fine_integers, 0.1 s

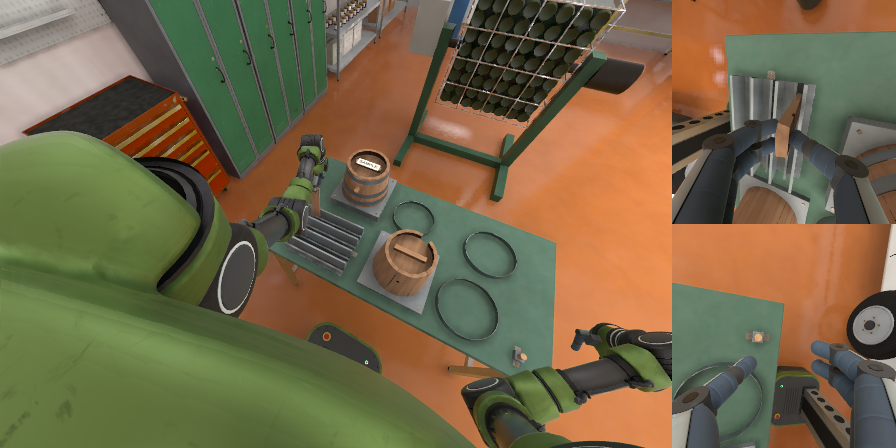R 428 -574 265, -23 -26 -94, -93 -24 30, 59, tips 0 -39 145, 12 37 146, -12 37 146. L 621 443 202, -36 -2 -93, 93 3 -36, 9, tips 0 13 145, 12 -13 146, -12 -12 146. Base. Camera 94 34 1003, 44 25 -86, 50 -87 0
42765,-57427,26489,22222,-16749,-401,5877,0,-3868,14508,1151,3719,14638,-1152,3719,14638,62101,44291,20156,-19880,-20620,3854,858,0,1318,14451,1151,-1284,14596,-1152,-1217,14638,0,0,0

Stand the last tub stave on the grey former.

42738,-57439,26491,22233,-16757,-401,5934,0,-3860,14488,1152,3751,14642,-1152,3750,14641,63029,40308,24368,-20609,-19761,3707,0,0,161,13966,1152,-460,14268,-1152,-273,14284,-16,-17,-2
